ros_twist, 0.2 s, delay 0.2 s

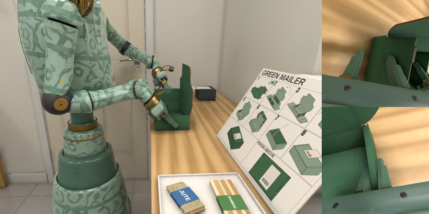R 391 -144 29, 69 -8 -72, -12 -99 0, 9. L 428 115 90, 38 -48 -79, -12 -88 47, 44. Base. Camera 188 -922 346, 17 94 -29, 98 -18 0

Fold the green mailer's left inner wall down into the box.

right_twist: {linear: {x: 0.000, y: 0.000, z: 0.000}, angular: {x: 0.00, y: 0.00, z: 0.00}}
right_gripper: {position: 0.000}
left_twist: {linear: {x: -0.015, y: -0.069, z: -0.026}, angular: {x: 0.61, y: -0.60, z: 0.17}}
left_gripper: {position: 0.045}
cmd_vel: {linear: {x: 0.000, y: 0.000}, angular: {z: 0.00}}
